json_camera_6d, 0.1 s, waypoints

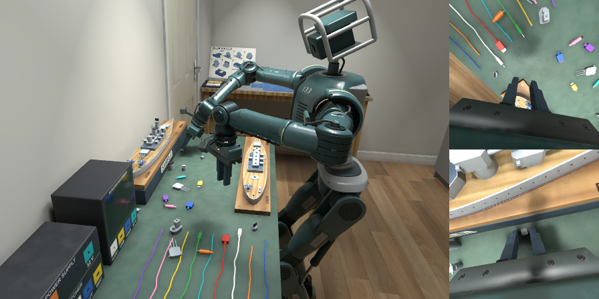R -188 -22 1513, -54 74 40, 11 -41 90, 24. L -3 90 1007, -3 91 42, -55 -37 75, 25. Base. Camera 655, 3 -91 -42
{"right": {"position": [-0.188, -0.022, 1.513], "rotation": [-0.835, -0.531, -0.141, 0.111, -0.414, 0.903], "gripper": 0.024}, "left": {"position": [-0.003, 0.090, 1.007], "rotation": [-0.834, 0.204, -0.512, -0.551, -0.366, 0.750], "gripper": 0.025}, "base": [0.000, 0.000, 0.000]}

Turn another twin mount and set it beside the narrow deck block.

{"right": {"position": [-0.190, -0.021, 1.512], "rotation": [-0.839, -0.525, -0.143, 0.105, -0.414, 0.904], "gripper": 0.024}, "left": {"position": [-0.003, 0.090, 1.007], "rotation": [-0.834, 0.205, -0.512, -0.551, -0.366, 0.750], "gripper": 0.025}, "base": [0.000, -0.001, 0.000]}
